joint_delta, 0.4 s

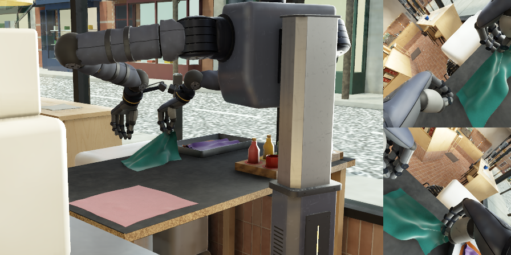R joints 64 12 -81 85 36 -65 51, 570 80 104, 2 1 -100, 89 45 2, 0, tips 16 41 123, 21 55 125, 4 55 125, -13 50 122, -27 52 109. L joints 81 61 -104 118 37 -61 81, 511 251 113, 0 0 -100, -100 -9 0, 0, tips 15 -44 124, 21 -53 126, 4 -51 125, -13 -51 122, -27 -53 110. Torso joints 789. Base. Camera -1129 854 430, 88 -45 -17, -46 -89 0

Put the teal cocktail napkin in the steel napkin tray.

Rt499506498i500495498m500497499 L488459503438536519482509t500510500i500493500m500491500r500490500l500491500
